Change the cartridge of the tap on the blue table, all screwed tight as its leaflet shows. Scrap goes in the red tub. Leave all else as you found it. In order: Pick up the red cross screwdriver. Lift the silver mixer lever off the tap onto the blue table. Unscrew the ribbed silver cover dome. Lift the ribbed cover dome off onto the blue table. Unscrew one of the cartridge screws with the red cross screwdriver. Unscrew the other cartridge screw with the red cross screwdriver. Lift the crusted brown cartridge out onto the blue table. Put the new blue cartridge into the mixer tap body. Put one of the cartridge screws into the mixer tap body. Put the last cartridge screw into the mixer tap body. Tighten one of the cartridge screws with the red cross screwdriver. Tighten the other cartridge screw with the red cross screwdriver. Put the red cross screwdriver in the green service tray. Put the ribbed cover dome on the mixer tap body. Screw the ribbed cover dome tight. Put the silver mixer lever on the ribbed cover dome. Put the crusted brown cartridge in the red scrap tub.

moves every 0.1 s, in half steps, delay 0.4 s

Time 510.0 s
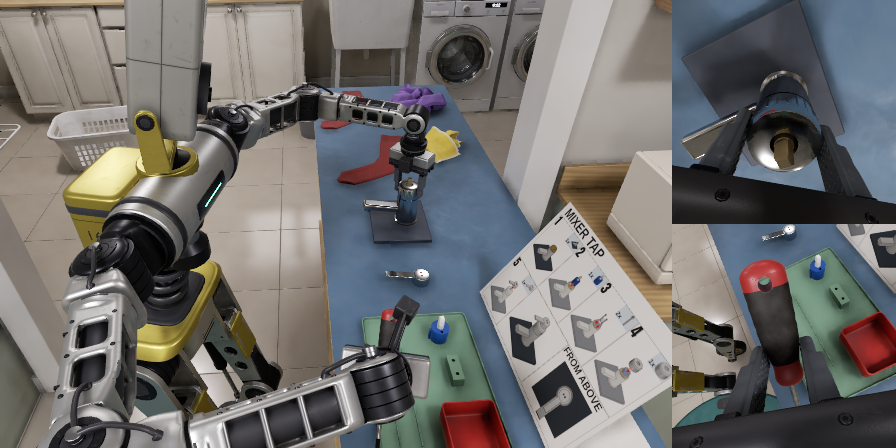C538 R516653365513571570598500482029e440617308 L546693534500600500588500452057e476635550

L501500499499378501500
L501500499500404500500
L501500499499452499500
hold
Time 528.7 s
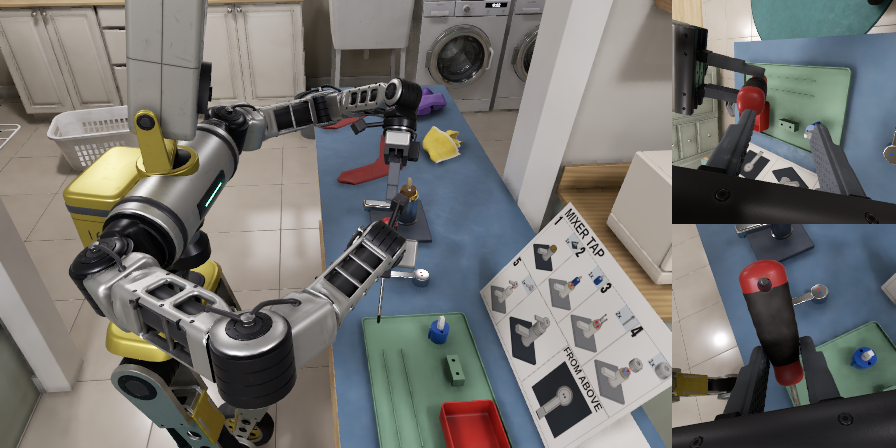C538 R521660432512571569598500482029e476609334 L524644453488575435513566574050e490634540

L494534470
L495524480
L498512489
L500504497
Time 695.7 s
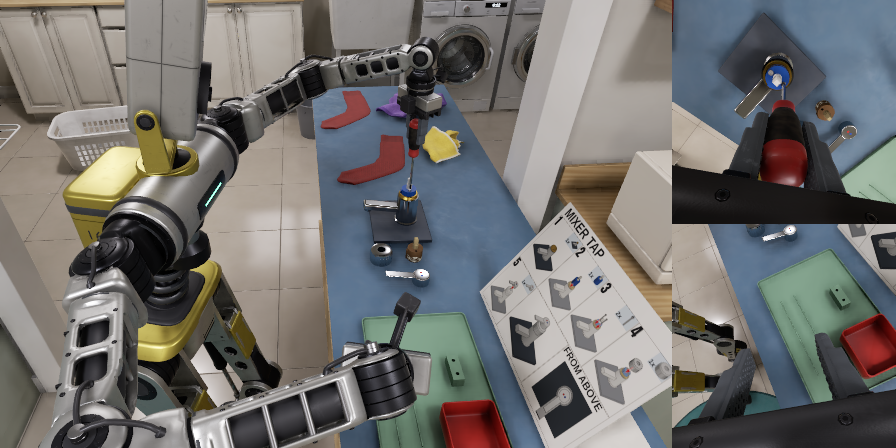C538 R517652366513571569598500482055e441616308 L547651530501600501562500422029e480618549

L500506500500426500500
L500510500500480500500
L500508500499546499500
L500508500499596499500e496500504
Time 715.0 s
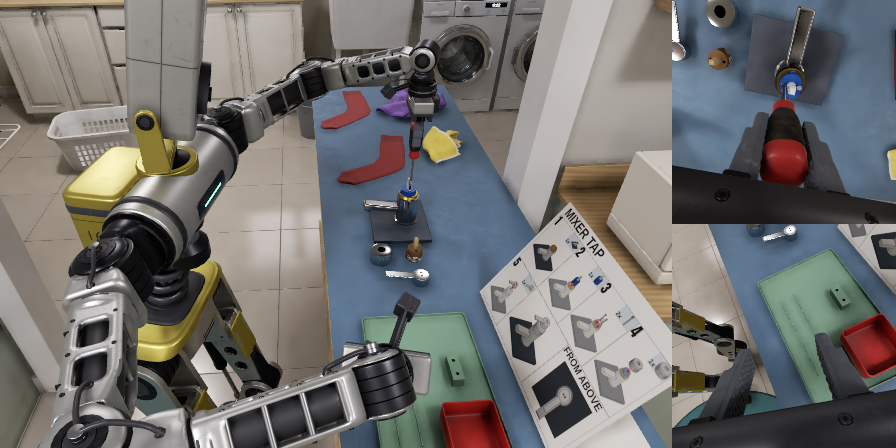C538 R517652366513571569598500482055e441616308 L546652530499600501498499600029e481619548

L500498500499384501500
L500500500499380501500
L500500500500378500500e494498503
L500500500500378500500
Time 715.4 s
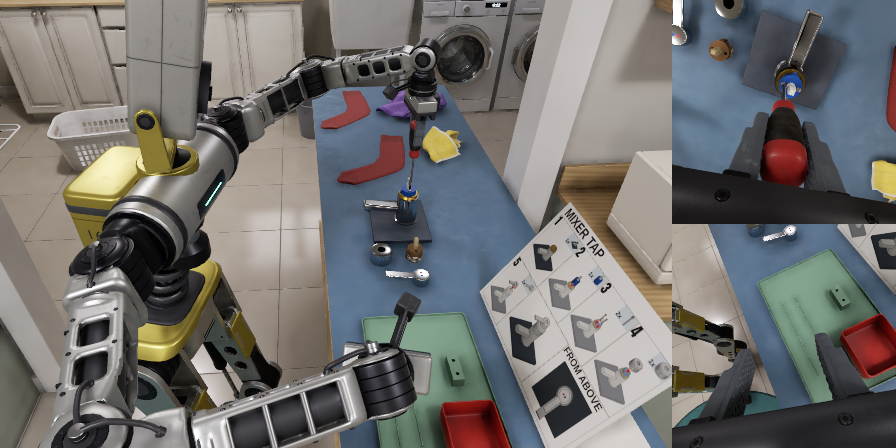C538 R517652366513571569598500482055e441616308 L547651530498600501484499599029e481618548

L500498500500378500500
L500500500499378501500
L500500500499378501500
L500500500500380500500e497496503
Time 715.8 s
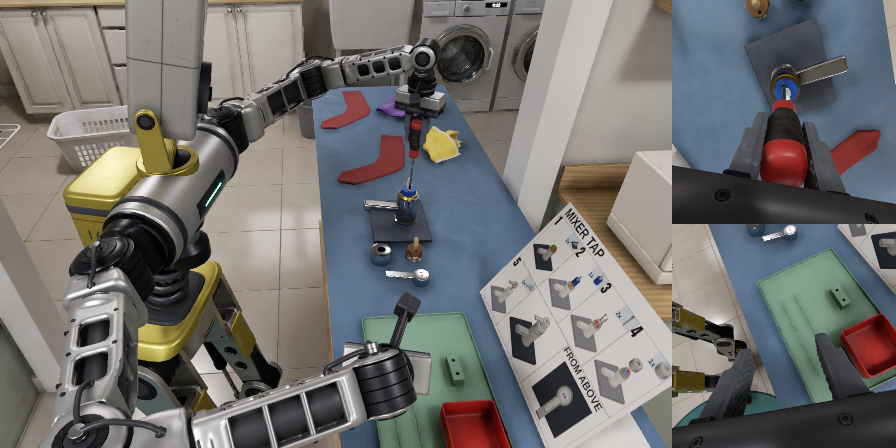C538 R517653366512571569598500482055e441616308 L547652530499600499414499551029e481618548

L501500499501380501500
L500500500499378501500
L500500500499378501500
L500500500500378500500
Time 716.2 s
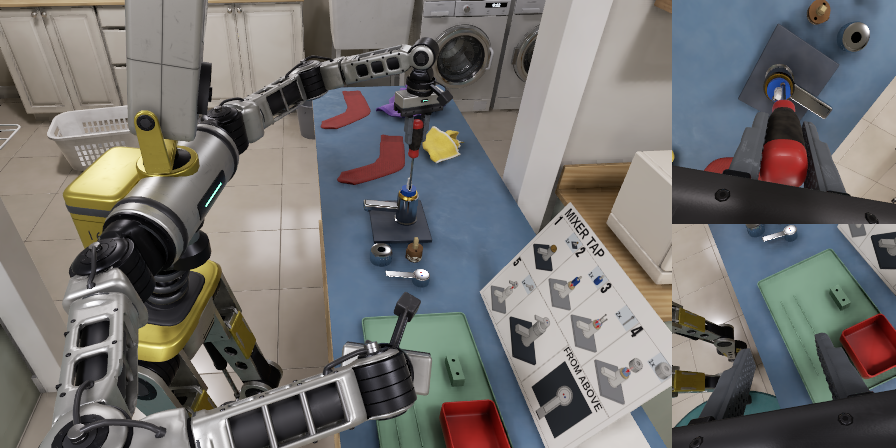C538 R517652366513571569598500482055e441616308 L547651530500600498411499455029e480619549

L500500500500378500500e496496501
L500500500500378500500
L500500500499380501500
L500500500499380501500
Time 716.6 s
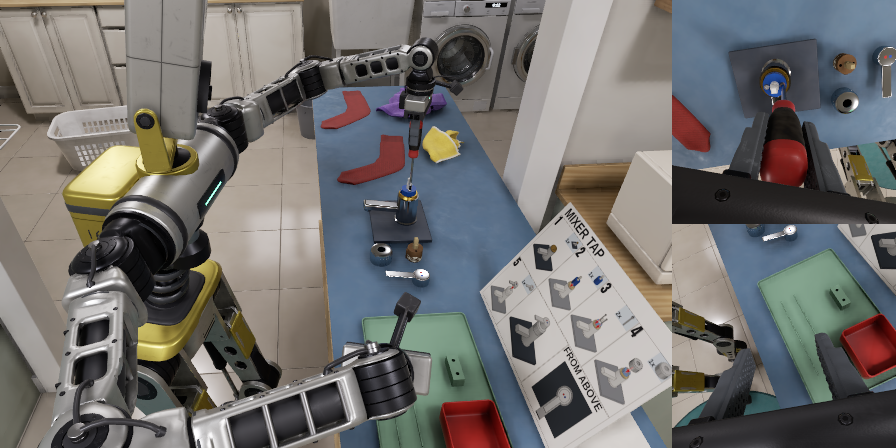C538 R517652366512571569598500482055e441616308 L547651530502600499478499402029e480619549

L500500500500378500500
L500500500500378500500e501496499
L500500500500378500500
L500500500500386500500
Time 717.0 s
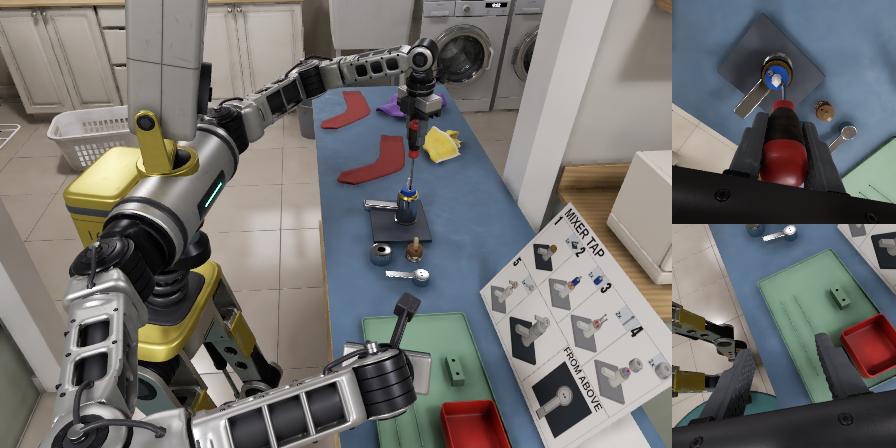C538 R517652366513571569598500482055e441616308 L547651530501600500562500421029e480618549

L500504500500428500500
L500508500500482500500
L500508500500544497500
L500506500499592499500
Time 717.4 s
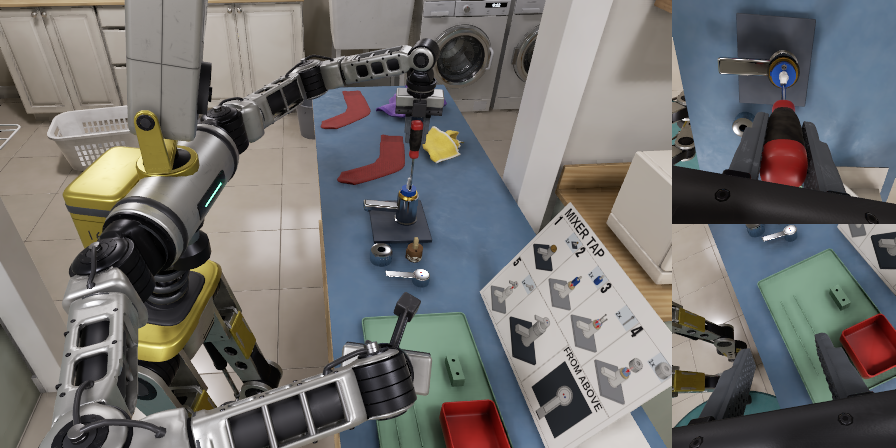C538 R517652366513571569598500482055e441616308 L547652530500600502600500499029e480618549

L503506500500616500500e494496503
L503506500500622500500
L503506500499622499500
L501506499499622499500
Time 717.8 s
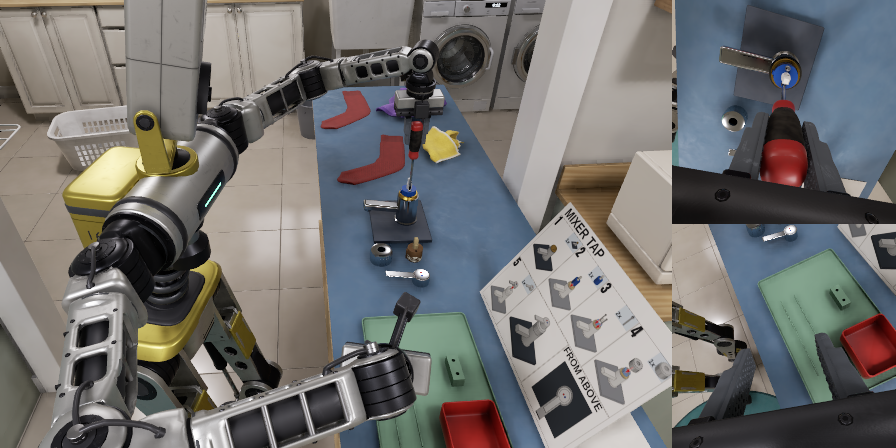C538 R517652366513571570598500482055e441616308 L546652530501600502600499497029e480619549

L501506499499622499500
L501506499499622499500
L501506499497622500500e499500501
L501506499497622500500
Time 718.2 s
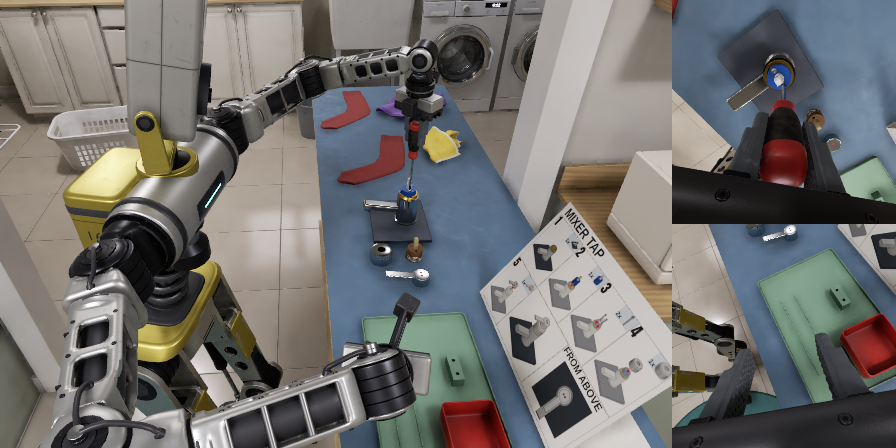C538 R517652366513571569598500482055e441616308 L547652530501600501562500422029e480619549

L500506497499622499500
L500506497499616499500
L501506499499576501500
L501506499499532501500
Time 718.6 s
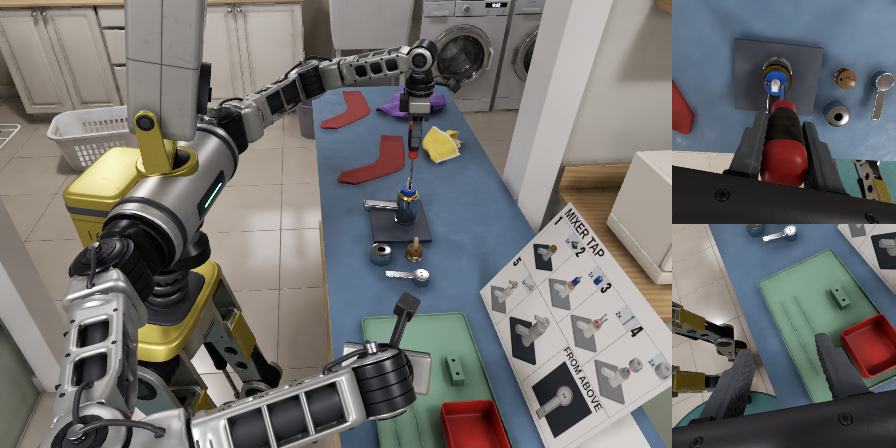C538 R517652366513571570598500482055e441616308 L547652530501600500480500402029e480619549

hold
hold
L500506497497500500500
L500506497497494500500e494494503
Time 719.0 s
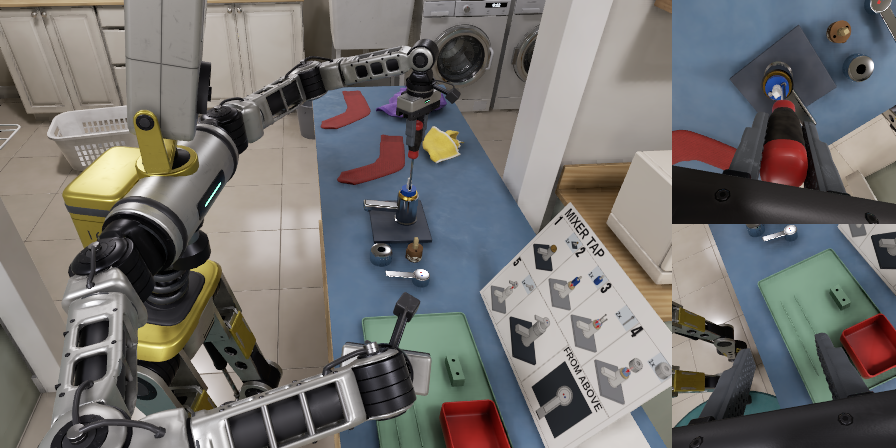C538 R517652366513571569598500482055e441616308 L547652530501600499426500432029e480619549

hold
hold
hold
hold
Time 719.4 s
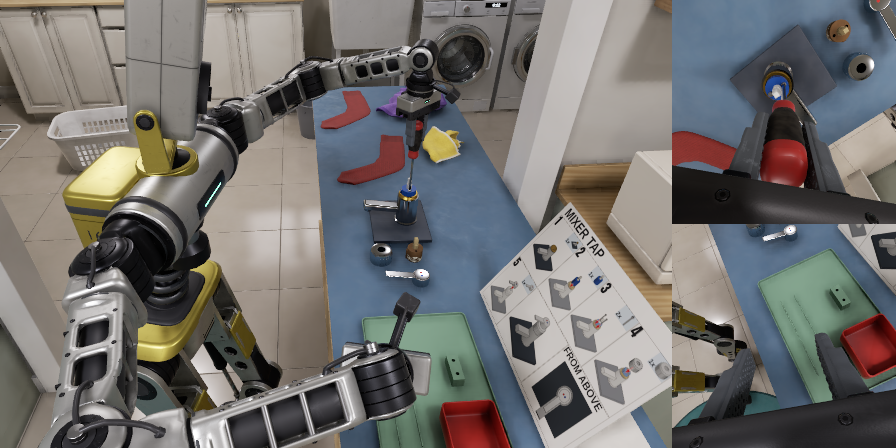C538 R517652366513571569598500482055e441616308 L547652530501600499426500432029e480619549

L501494499
L500480497
L499456493497500500500
L495442486497496500500
L487448454490490504500
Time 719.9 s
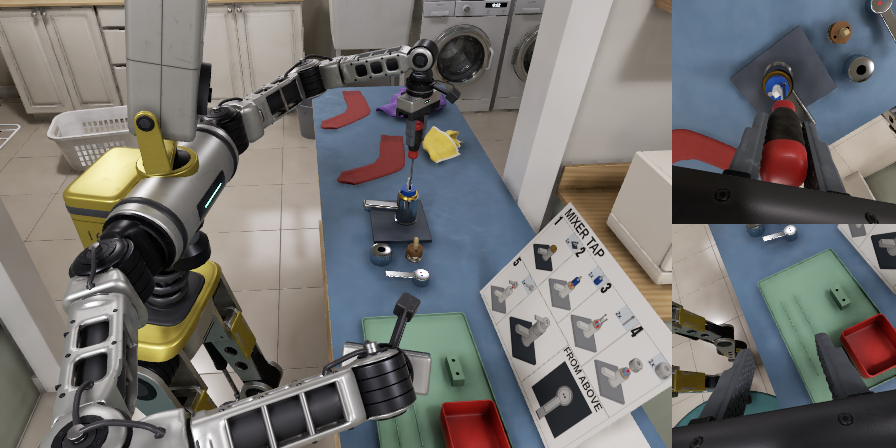C538 R517652366513571569598500482055e441616308 L547652530501600499428500431029e480618549

R500500500 L479468421483484505500
L474492401479482506500
R500500503 L471510399477480508500
R501498524 L471520396476480509500
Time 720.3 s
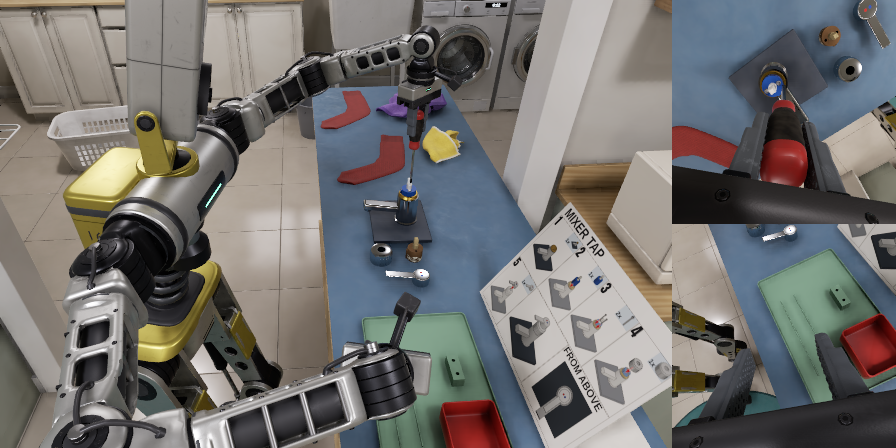C538 R517652366513571569598500482055e441616308 L546643528501600496430498429029e481616548

R503498550 L471522396476480509500e499506501
R504498578 L473522394477480511500
R505496594 L471522396477480511500
R505496602 L471524396477482511500
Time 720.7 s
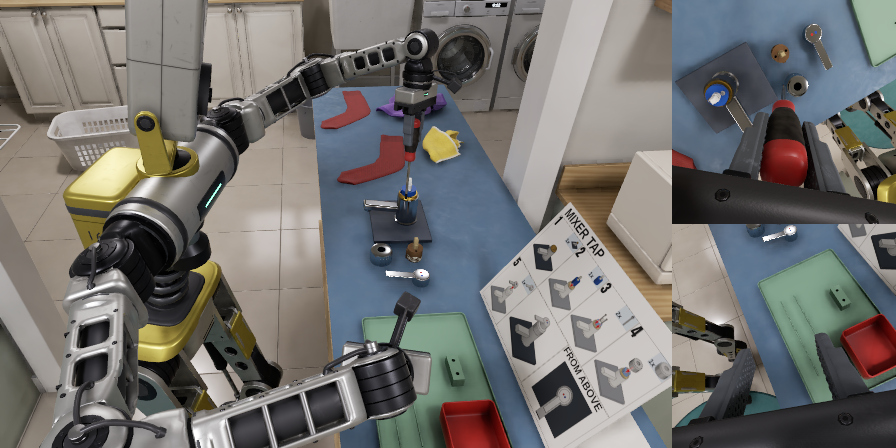C538 R517652367513571569598500482055e441616308 L541642507498598481440484422029e483617547

R506496604e553480527 L472522397478482512500
R506494604e554476532 L473520394477482513500
R505494602e557478537 L473520394477482513500
R503496603e557476543 L472522397478482515500
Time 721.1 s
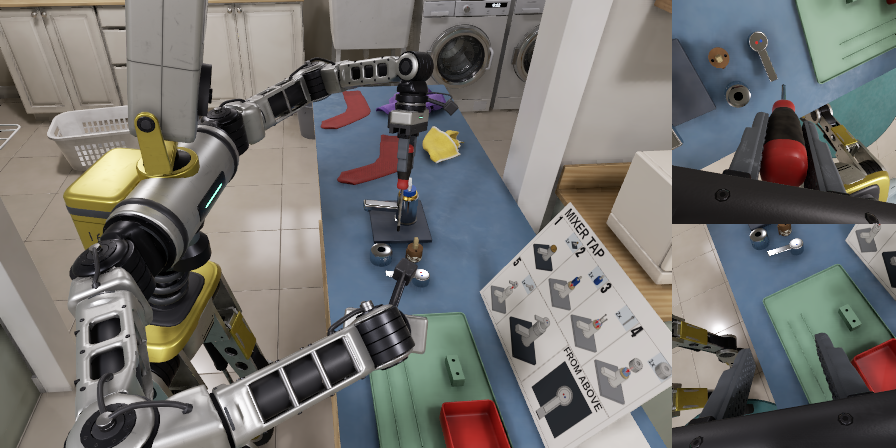C538 R518652384512571569598500482055e447615310 L535647485495594465454467418029e484619546

R505498602 L472520397478484515500
R506504601 L472520400478484515500
R508514597 L476518407480486513500
R507530584 L480516426485488511500
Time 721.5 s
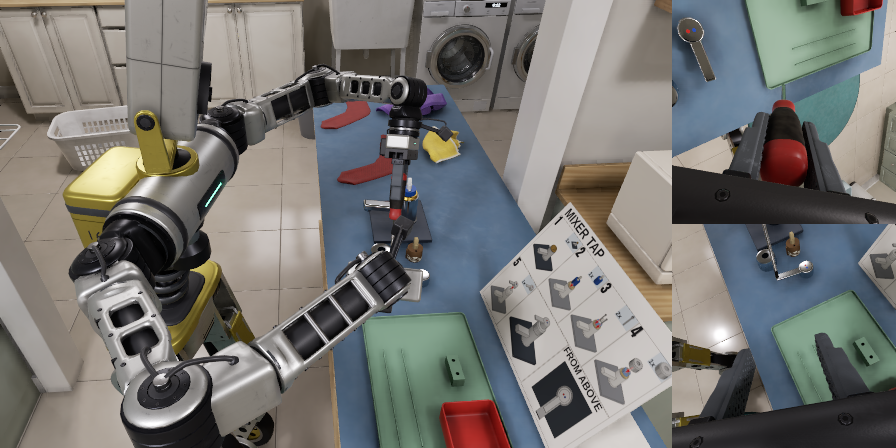C538 R519651406512571569598500482055e458611317 L529651463492586450468450419029e487621544

R509544565 L486512447488492508500
R508542544 L493506471
R506532530
R504514516
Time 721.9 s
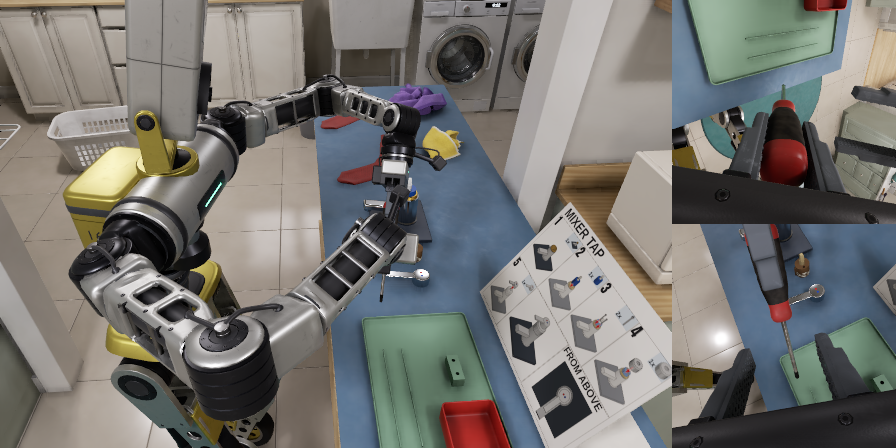C538 R520653427512571569598500482055e471607329 L523655443489577437483437425029e492625539

R501504504
hold
hold
R499500499
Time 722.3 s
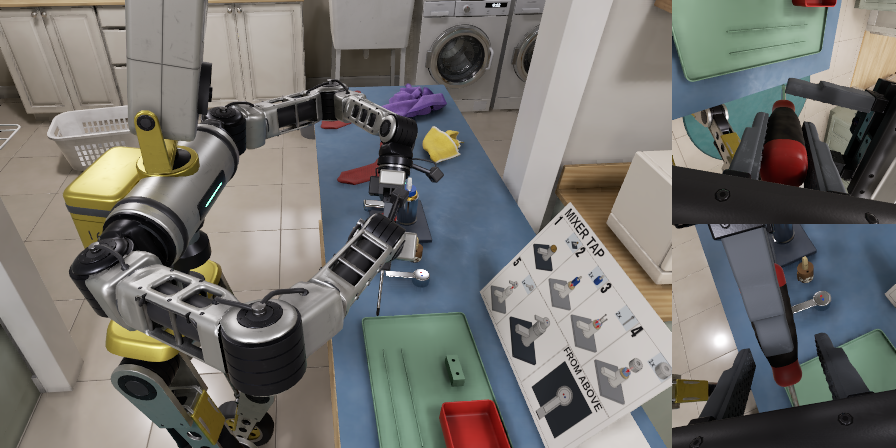C538 R522660436512571569598500482055e478609337 L522656438489575434486433427029e494627536

R496500498500500500460
R496500498500500500460
R499500499500500500460
R501500499500500500470
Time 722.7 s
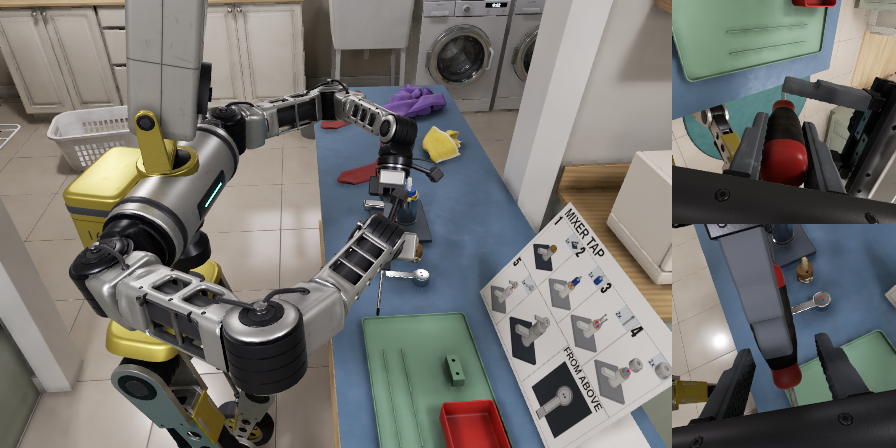C538 R522661436513571569598500482055e478609337 L522656438489575434486433427029e494627536

hold
hold
R500500500
L500500500
hold
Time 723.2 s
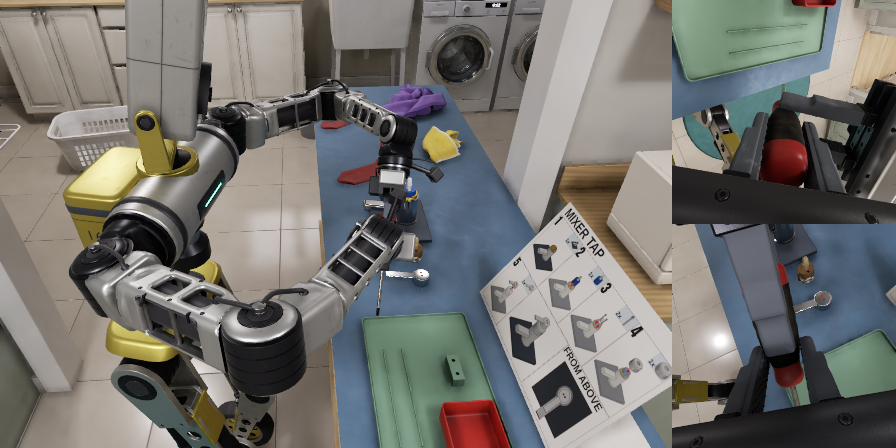C538 R521661436513571569598500482029e478609337 L522656438489575434486433427029e494627536

hold
L500500500500498500519
hold
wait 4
L502480517
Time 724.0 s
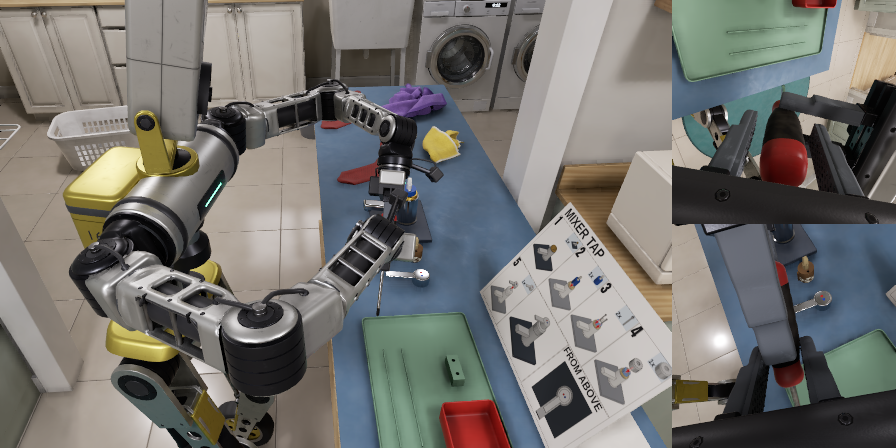C538 R521661436513571569598500482029e478609337 L522656438489575434487433427048e494627536

L506460536501500501524
L511442558506496503500
R500502497 L512440571514490506500
R505520479487498501500 L510478581522484509500
R510544458473494500500e504486510 L507526584528480512500
R515566437459490500500 L507568578531476512500
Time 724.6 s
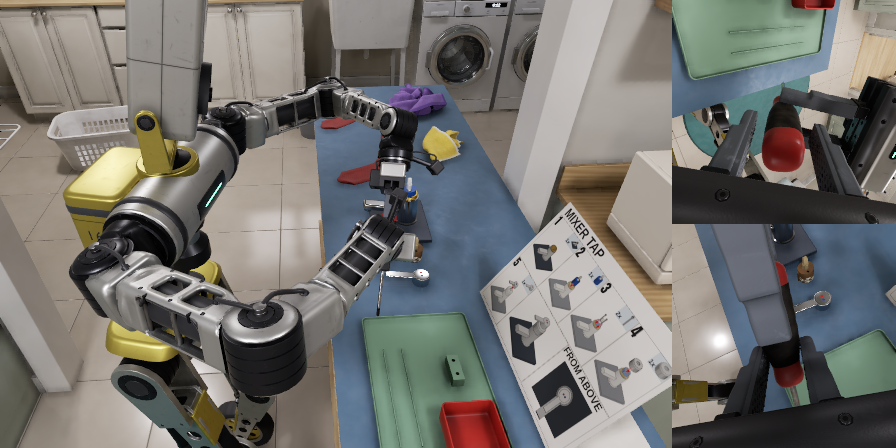C538 R522661436513571569598500482029e478609337 L522653440489575434487434426048e492626538

R518578423450486500500 L505588567531474510500
R519584414446486501500 L502598561532474508500
R520584413445484502500 L502596561531474507500e484510512
R518580417446484504500 L502596561531474507500e487504512
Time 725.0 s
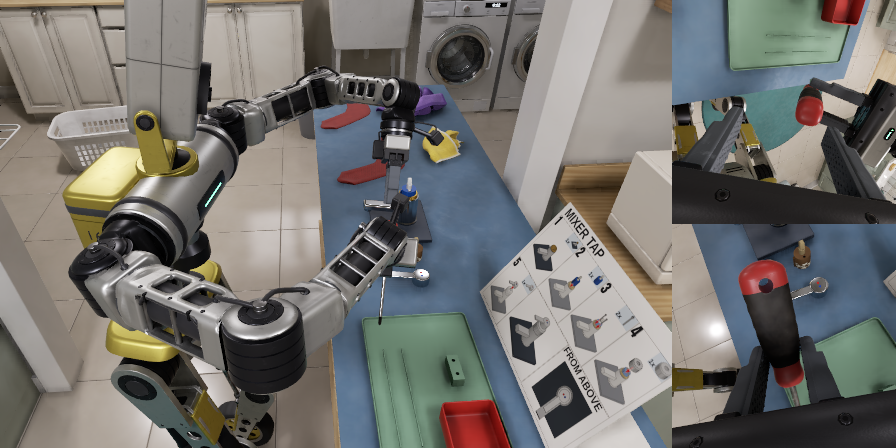C538 R522665432511577563599499484029e478608338 L524648458491583445499444417072e487622543

R515576423450486505500 L502596561531472504500e487508509
R512562440460488504500 L502594561530472502500
R509544459473492503500 L502592561528472501500
R505524479486496502500 L502590561528472498500
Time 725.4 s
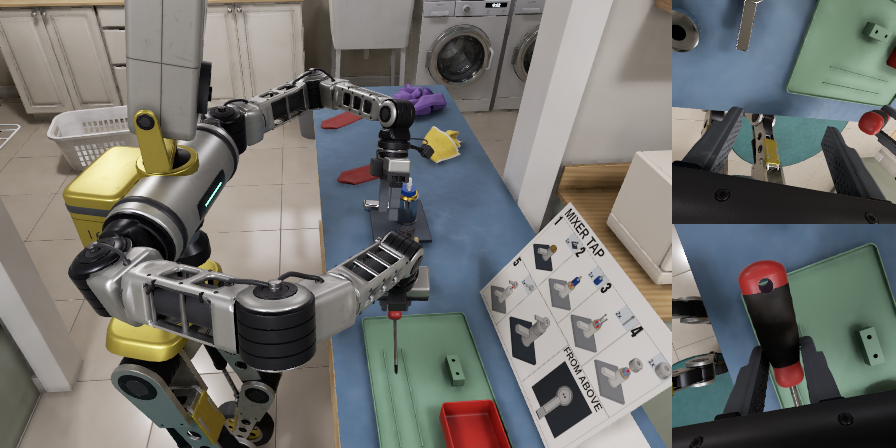C538 R526682414505595531600496496029e482606343 L525667471494593463519465408072e483624547

L501584557528474498500
L501566545521480499500
L502548531514486498500
L501524516509492497500
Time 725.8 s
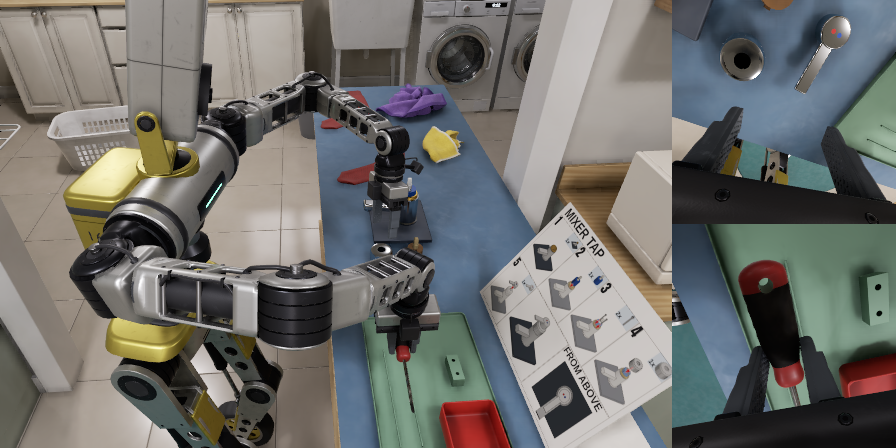C538 R529696401500600502600500506029e486609351 L526687484497599483539486409072e481627548

L500508506
L500500500
hold
R500504500
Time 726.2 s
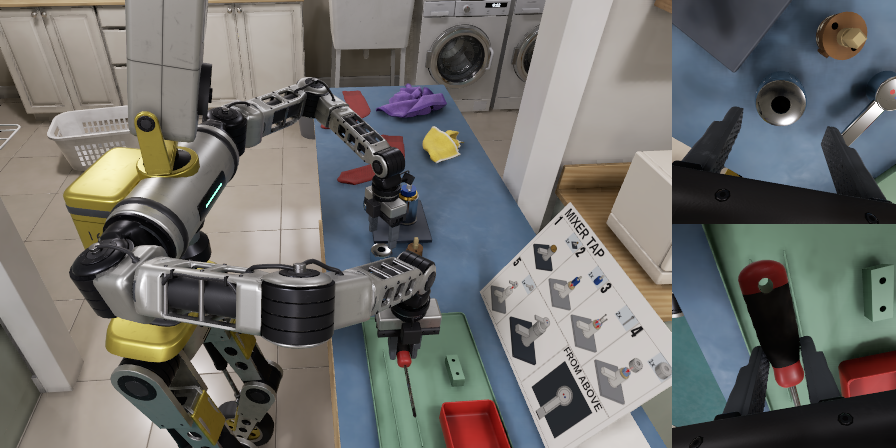C538 R529697400500600500600500506029e486610352 L526702494499600499552499415072e481630548

R499522499
R499544499e508516512
R499562501e512526519
R500568500499500499500e511540515
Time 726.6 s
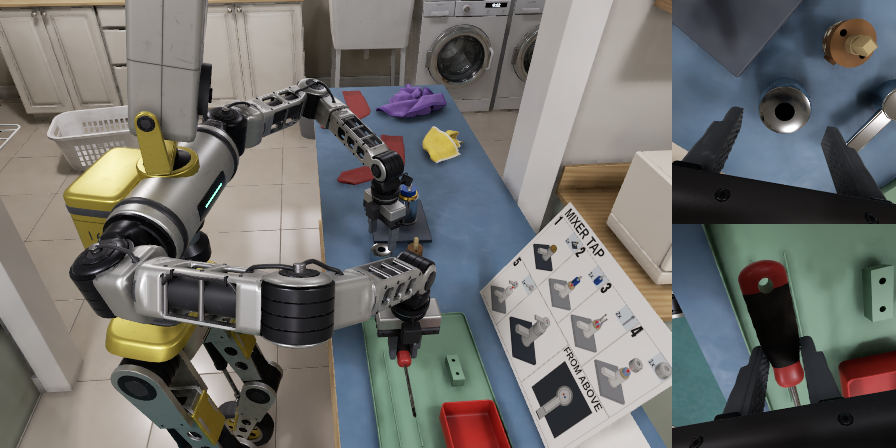C538 R529697400500600500600500506029e486610352 L526703495500600500554500416072e481631548

R500560500e508538512
R500544500
R500530500
R500522500
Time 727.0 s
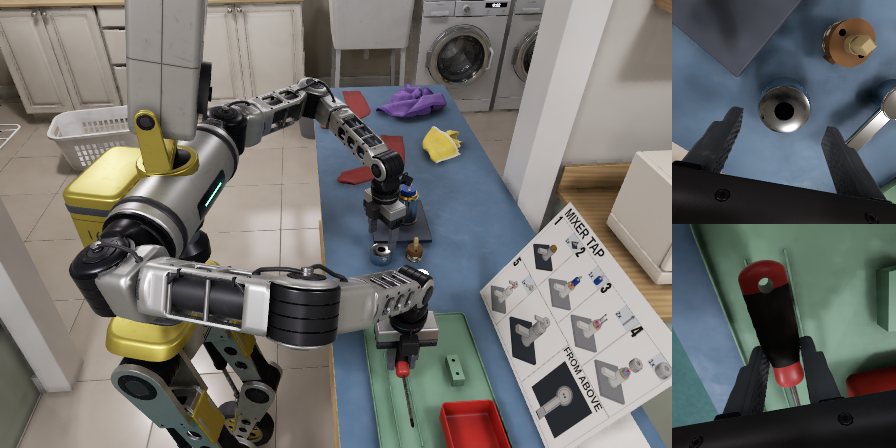C538 R529707400500600500600500507029e488613354 L526703495500600500553500415072e481630548

R500510500
hold
hold
R500498500500500500529
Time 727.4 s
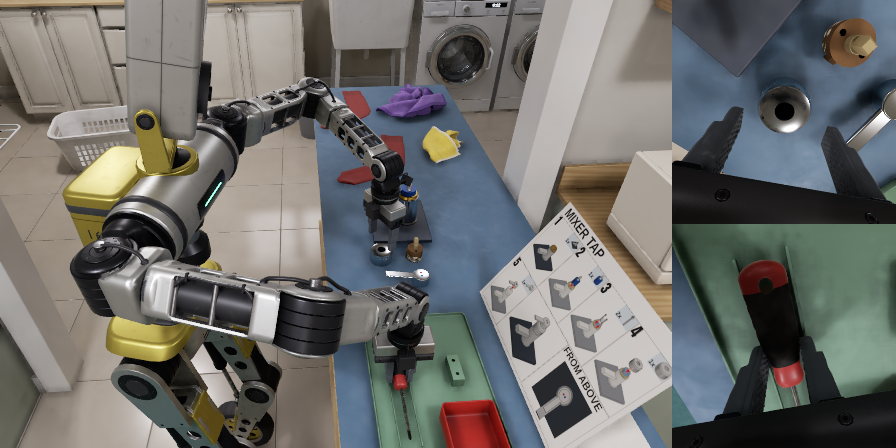C538 R529716400500600500600500506029e489620356 L526703495500600500553500415072e481630548

hold
R500500500
hold
hold
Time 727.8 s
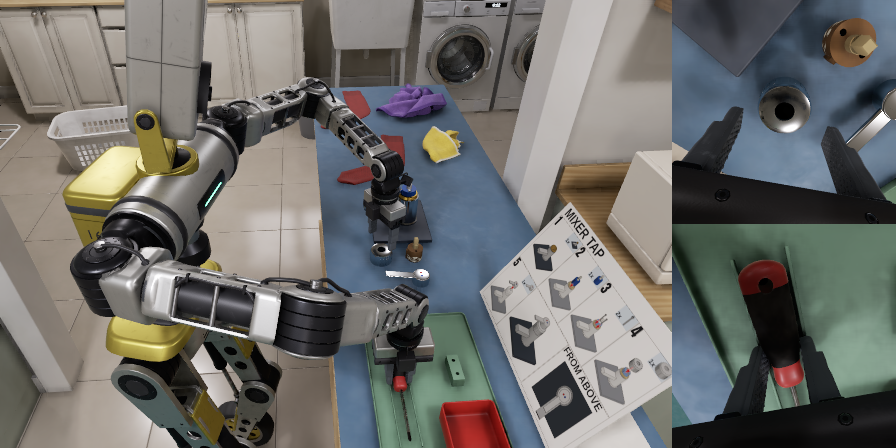C538 R529717400500600500600500507032e489621356 L526703495500600500553500415072e481630548

hold
R500476500
R499450499
R492426491
R482414481
R469416466
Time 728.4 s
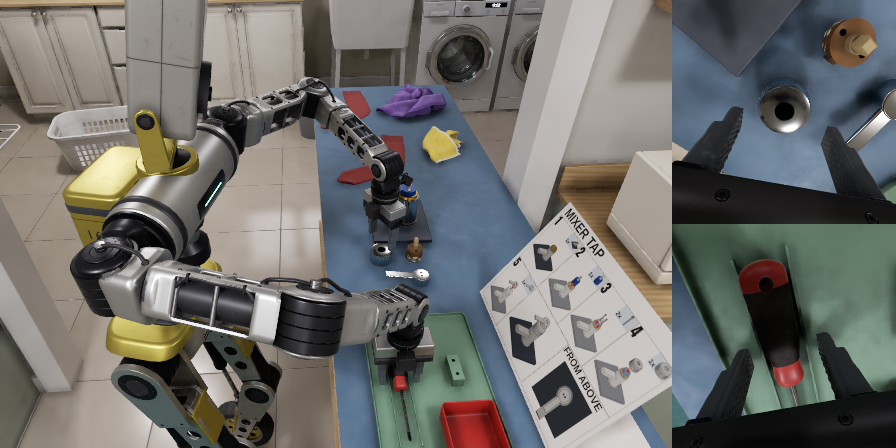C538 R529717400500600500600500507058e489621356 L526703495500600500553500415072e481630548

R458424455
R450432446
R448434444
R447440446e443456444
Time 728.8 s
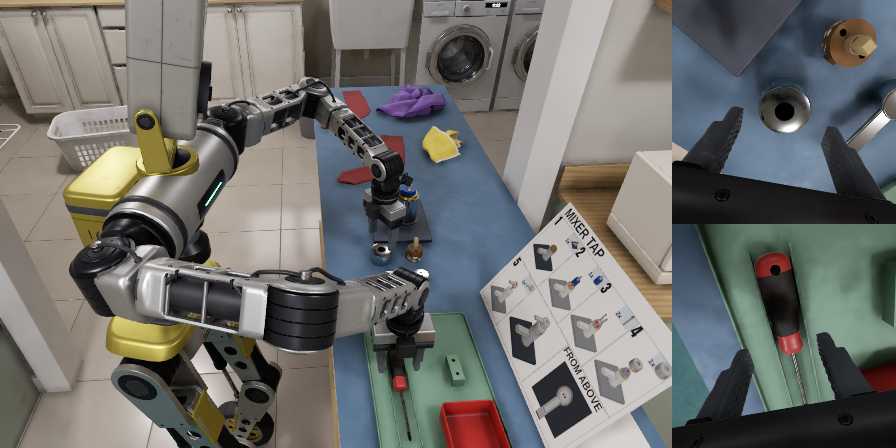C538 R527703398501600500600499507058e486611351 L526703495500600500553500415072e481630548

R451444450
R462456459
R473468471
R486484485
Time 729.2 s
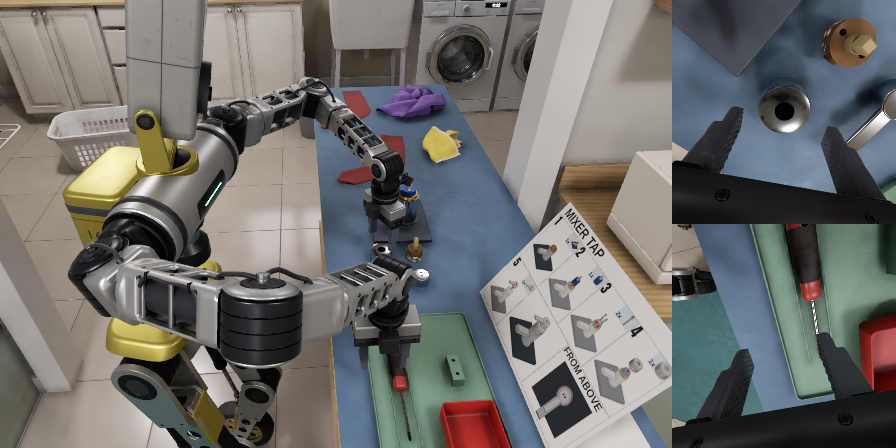C538 R517687388501600500600499507058e476600338 L526703495500600500553500415072e481630548

R496496496
hold
hold
hold
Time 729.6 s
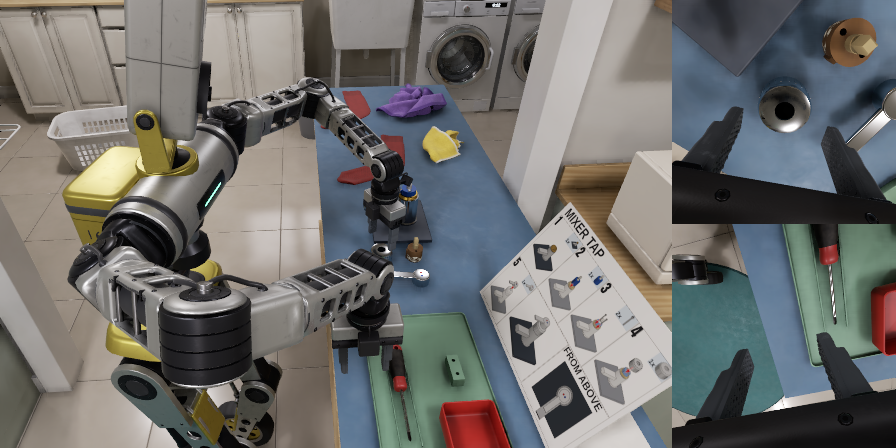C538 R509678379501600500600499507058e465594328 L526703495500600500553500415072e481630548

L500522500
L501544499
L501556499
L501556499
L500546500
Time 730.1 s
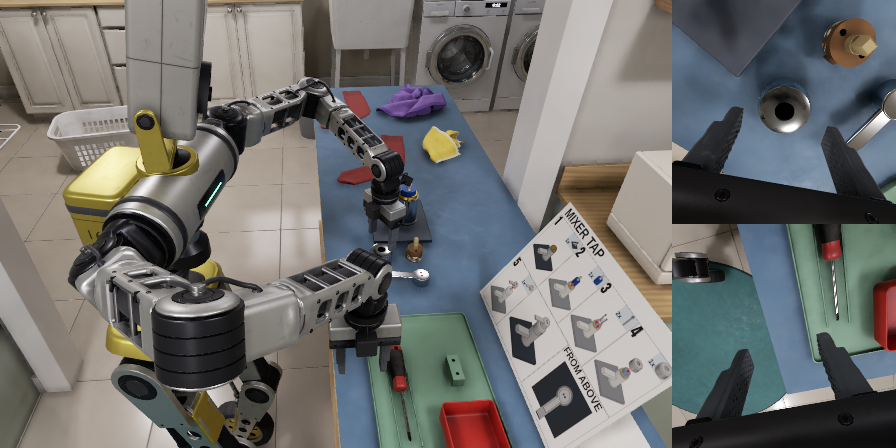C538 R508677378500600500600500507058e465594328 L526703495500600500553500415072e481630548

L500532500
L500516500
L499506501
hold
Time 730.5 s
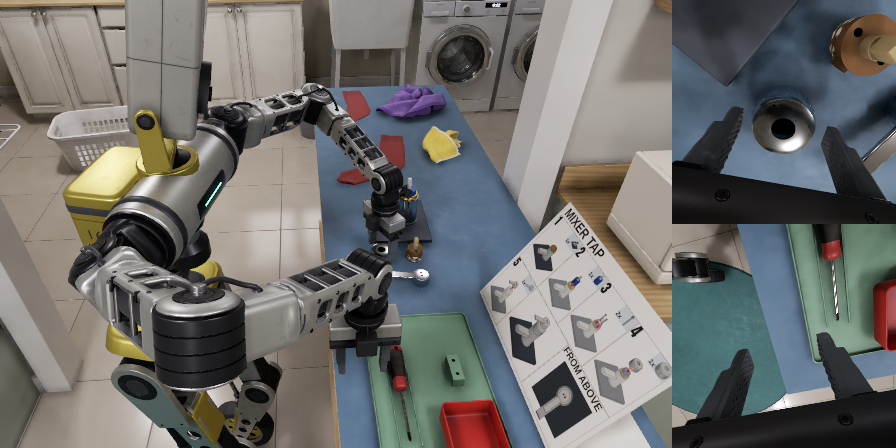C538 R508677378500600500600500507058e465594328 L526714495500600500554500416072e483634546

L500500500
L500500500500500500460
L500500500500500500460
L500500500500500500460
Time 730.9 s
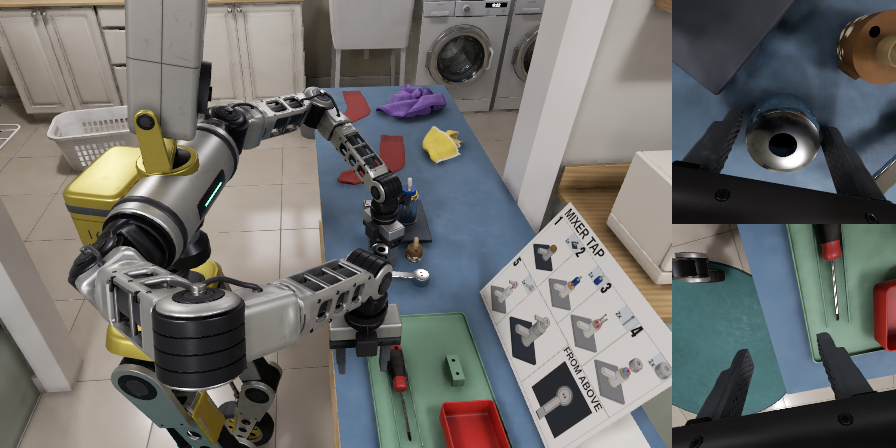C538 R508677379500600500600500507058e465594328 L526718495500600500553500415072e483635545

L500500500500500500490
L500500500500500500490
L500500500500500500490
hold
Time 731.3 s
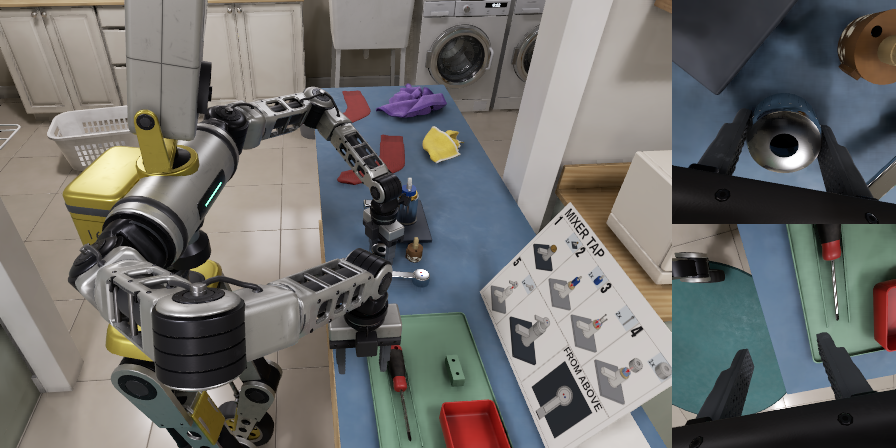C538 R508677379500600500600500507058e465594328 L526718495500600500553500415057e483636545

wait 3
L500492500
L500480500500498500500
L501456501500482500500
L503432503500462500500
L505412509500440500500
L511402520500426500500
L520404539499420501500
L529412555499418501500e478470518
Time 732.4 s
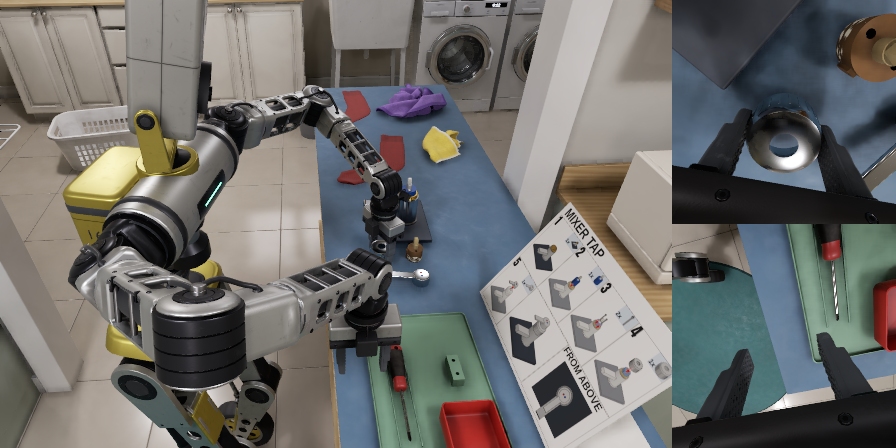C538 R508677379500600500600500507058e465594328 L526715495500600500555500417057e482634546

L534420566500418500500e483472514
L538426574501420501500e487478509
L542442581501420501500
L546460588500418500500
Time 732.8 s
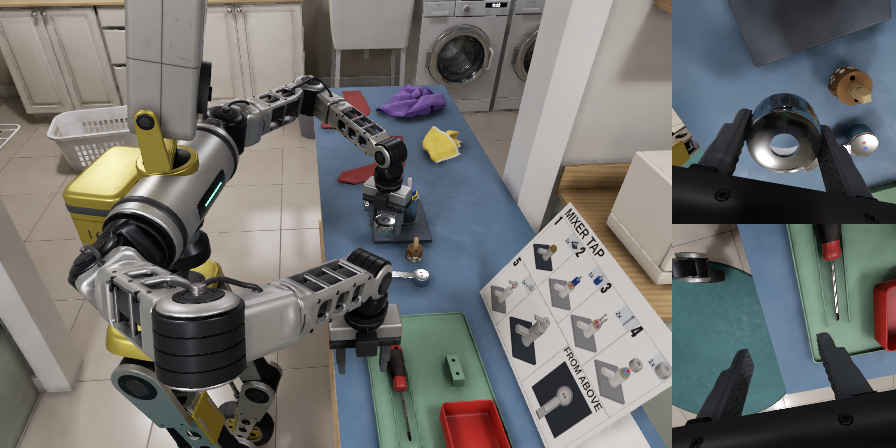C538 R508677378500600500600500507058e465594328 L528696498500600500586500450057e478629550

L549486591501420499500
L548508587501426499500
L533532562501448499500
L519546535501472499500
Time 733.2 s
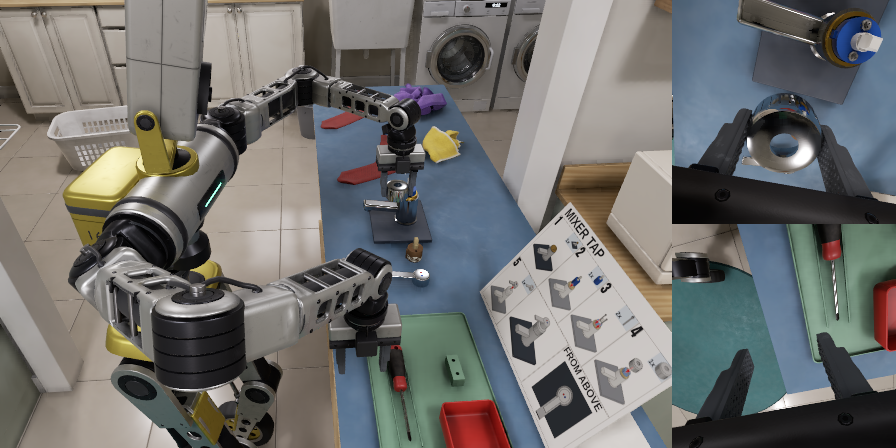C538 R508677378500600500600500507058e465594328 L537678515499600500599501515057e475624552

L507544513
L503534503500498500500
L501528499
L499526499
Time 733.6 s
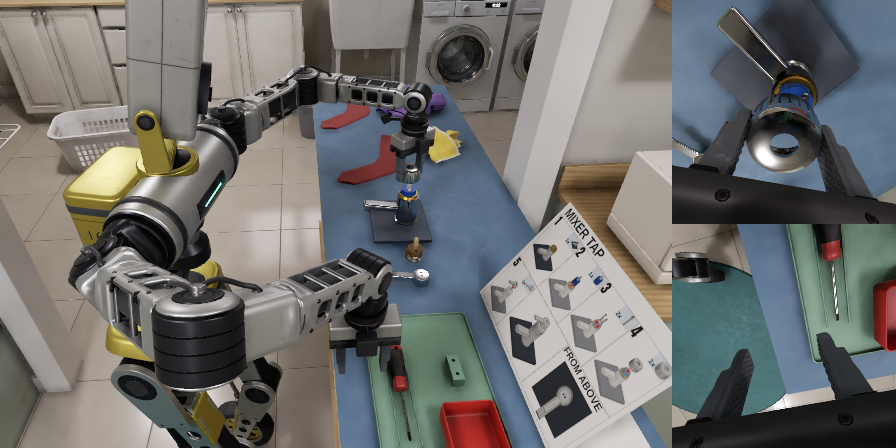C538 R508677379500600500600500507058e465594328 L546679532500600499578501562057e476624551

L499526499
L500524500
L500516500
hold
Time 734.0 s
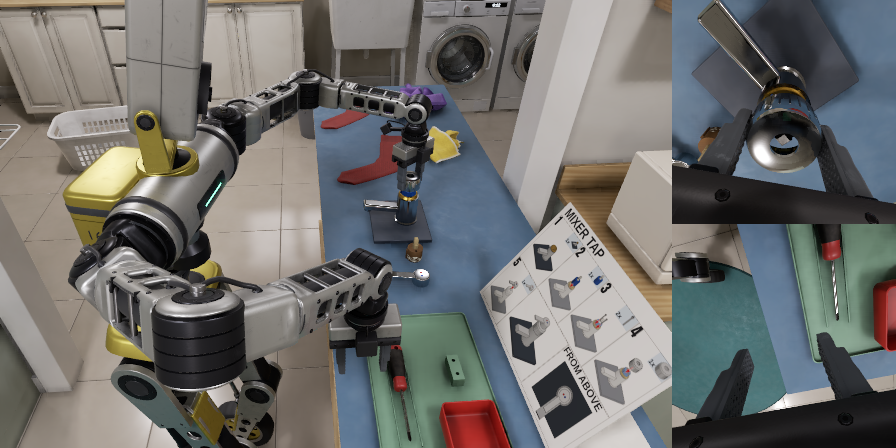C538 R508677379500600500600500507058e465594328 L547687534500600500575500566057e477626551

hold
hold
L500506500
L500510500500508500500
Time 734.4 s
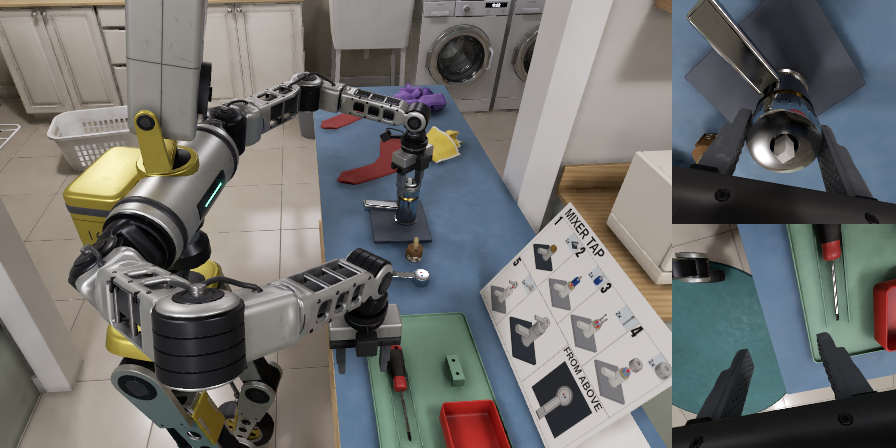C538 R508677379500600500600500507058e465594328 L547692533500600500575500566057e477628551

L500508500500546500500
L500504500500588500500e500496500
L500504500500610500500
L500504500500614500500
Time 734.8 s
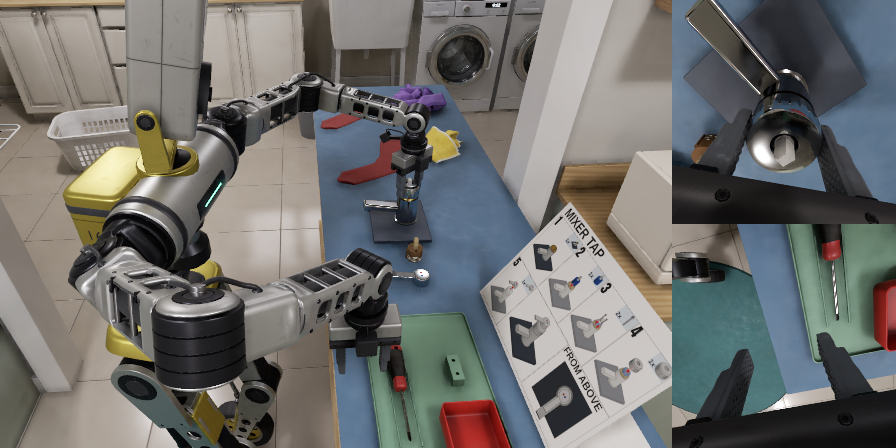C538 R508677379500600500600500507058e465594328 L546693534500600500576500565057e477628551

L501504499500614500500
L501504499500616500500
L501504499500616500500e500494500
L501502499499616499500
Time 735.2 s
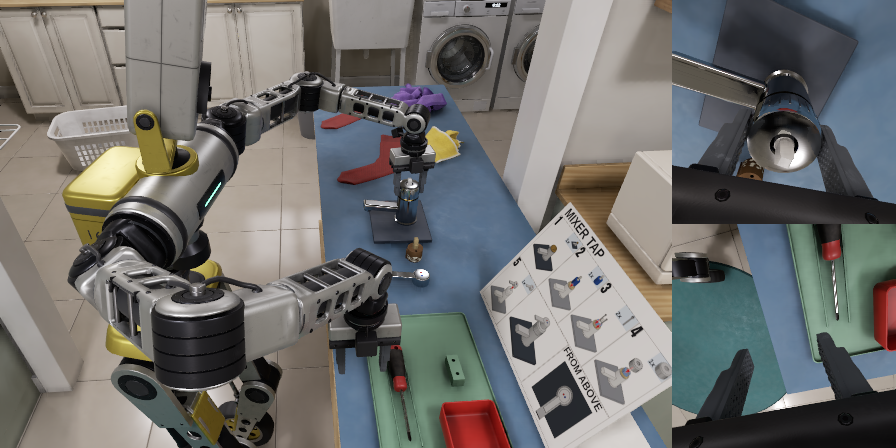C538 R508677378500600500600500507058e465594328 L546693534500600500600500509057e477627551

L501502499499614499500
L501502499499614499500
L501502499499614499500
L501502499499616499500
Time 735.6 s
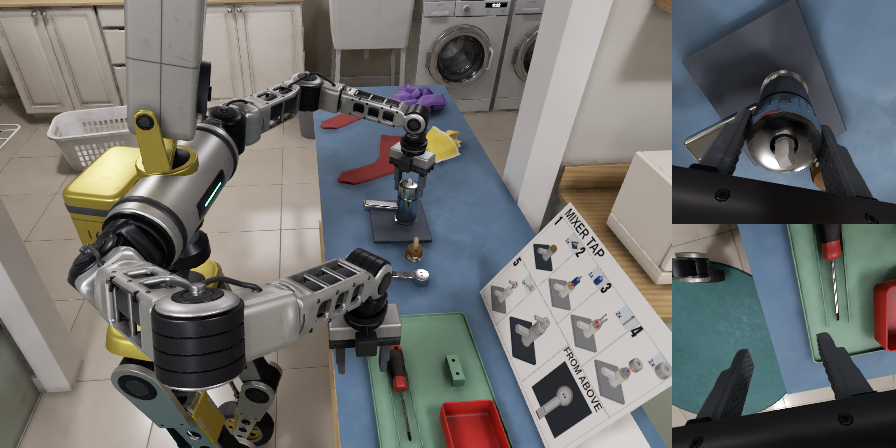C538 R508677379500600500600500507058e465594328 L546693534500600500580500440057e477627551

L501502499499616499500
L501502499499614499500e499496501
L503502497499614499500
L503502497499614499500
